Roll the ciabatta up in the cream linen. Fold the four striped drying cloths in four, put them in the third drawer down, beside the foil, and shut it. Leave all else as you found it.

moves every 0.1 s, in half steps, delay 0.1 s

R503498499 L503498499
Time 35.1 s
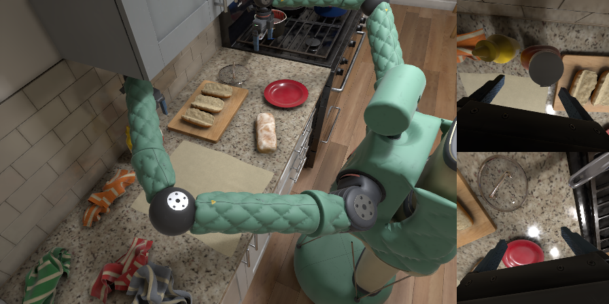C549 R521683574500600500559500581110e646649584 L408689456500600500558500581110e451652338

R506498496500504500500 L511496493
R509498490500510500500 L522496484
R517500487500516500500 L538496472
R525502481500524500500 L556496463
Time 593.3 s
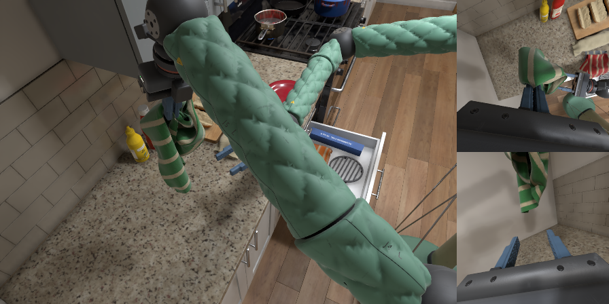C549 R479653373419501441441500581056e595651510 L458595362472595512586519547004e552593269

L503494490489534503500e495490515
L503496490489532503500
L503496490489534503500
L503496490491534501500
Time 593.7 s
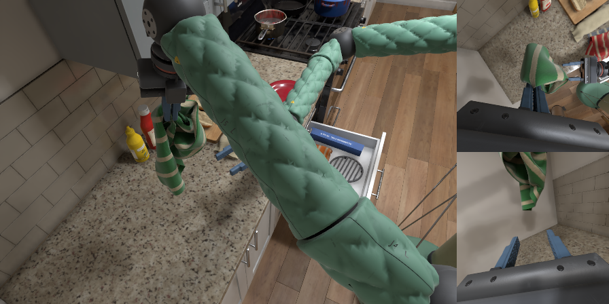C549 R479653373419501441441500581056e595651510 L458595360473596510595524521004e553591268

L503494490491534501500
L503496490491534503500
L503496490491532503500
L503494490489532501500
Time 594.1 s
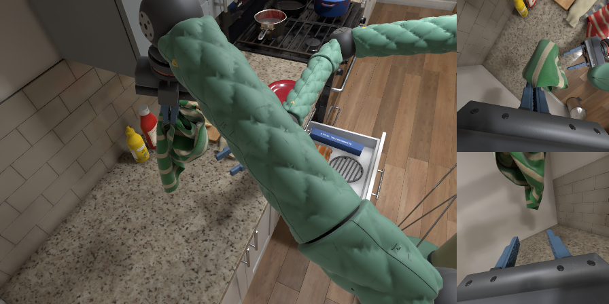C549 R479653373419501441441500581056e595651510 L458594358475596510596526496004e553590267

L503494490489534501500
L504496493491534501500
L505498491491534501500
L503496490489534501500
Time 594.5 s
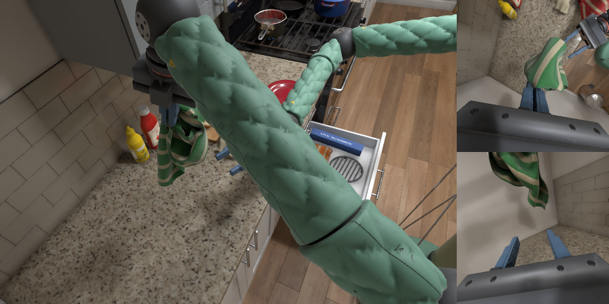C549 R479653373419501441441500581056e595651510 L458594356476597509592525469004e553589266

L502496492489534503500
L504496493491534503500e495494515
L504496493491534501500e498490512
R503496499 L504494493491534501500e494496519
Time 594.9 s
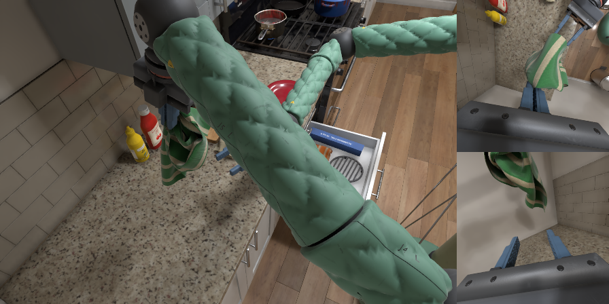C549 R479653373419501441441500581056e595651510 L458594355477597508580523445004e554587265

L504494493491534501500e494502519
L504496493491534501500e495500517
L504494493491534501500
L504496493491534501500
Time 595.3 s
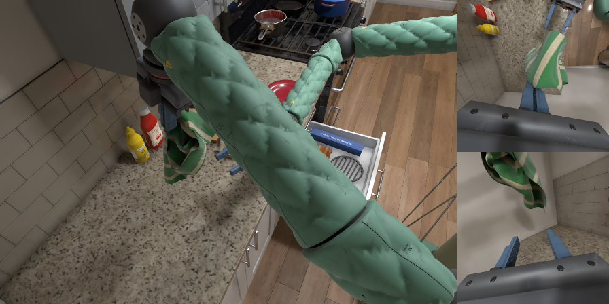C549 R479653373419501441441500581056e595651510 L458594353478597507563520425004e554586265

L504498493491534501500
L506496496491534501500
L506496496491534501500
L504496493491534501500
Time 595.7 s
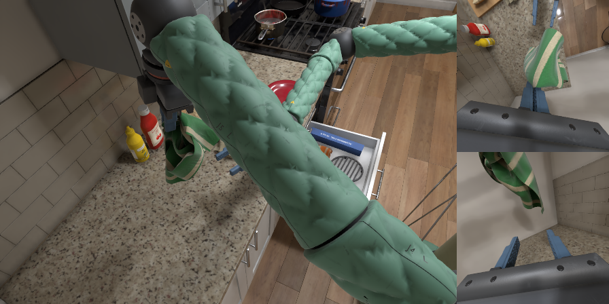C549 R479653373419501441441500581056e595651510 L459594353479598506541514410004e554585265

L504496493493534502500
L506496496493534502500
L506496496492532499500
L504496495492534499500
